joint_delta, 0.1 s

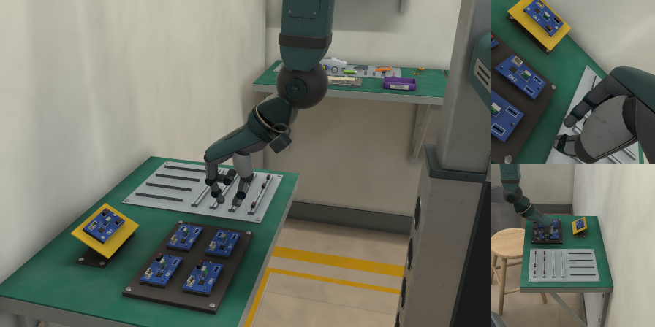R joints 96 53 125 -35 -2, 24 -457 48, -3 0 -100, -8 -100 1, 5, tips 15 32 124, 15 61 126, 6 43 74. Torso joints 755. Base. Camera 693 -255 427, -88 -23 -41, -25 97 0

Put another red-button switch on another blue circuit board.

R498500500500502501t500500500i500500500m500500500 B455500501
